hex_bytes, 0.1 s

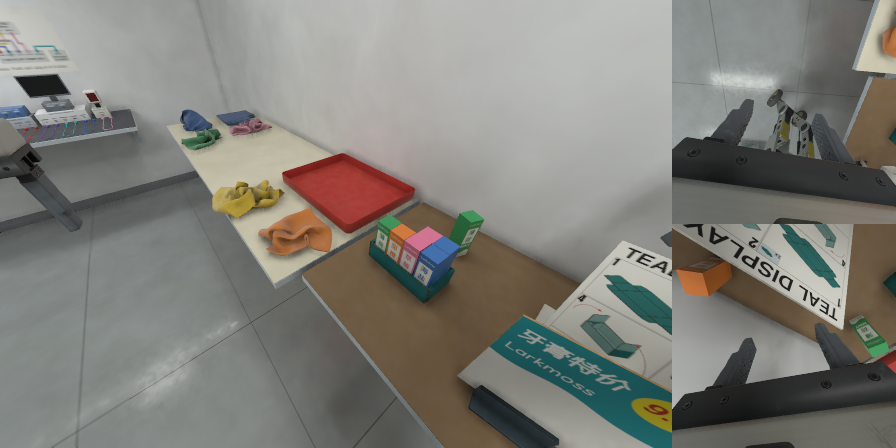R 603 254 263, 8 98 19, -99 6 12, 76. L -387 186 208, 0 100 0, 87 0 50, 75. Base. Head 0 40. Camera 1354, 0 64 77, 100 0 0

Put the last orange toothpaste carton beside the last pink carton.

8686C58258107BF8A04BA800800800800800800527800800800800800
